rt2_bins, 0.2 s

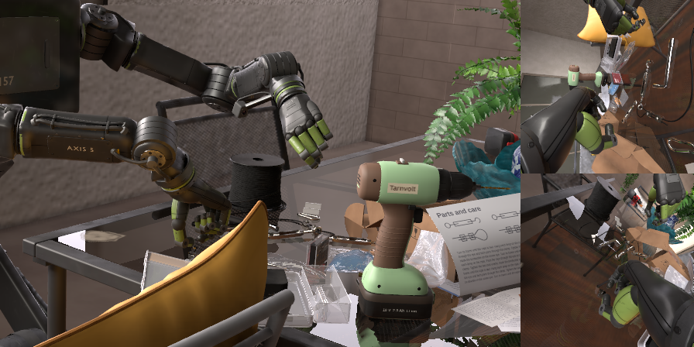R 555 -22 14, 1 4 -100, 8 100 4, 3, tips 17 33 106, 18 60 107, 7 43 67, -10 41 59, -22 41 53. L 610 249 119, 56 24 -80, -46 88 -6, 13, tips 17 -27 106, 17 -67 107, 7 -43 74, -10 -40 66, -21 -40 59. Camera 1435 -1062 481, -57 78 -24, 80 60 7

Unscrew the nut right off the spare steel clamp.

0 127 128 129 129 128 69 245 128 128 128 128 128 128 128 128 129 128 127 131 128 128 129 128 128 128 128 128 128 219 128 128 128 128 128 128 128 128 128 128 128 128 128 128 128
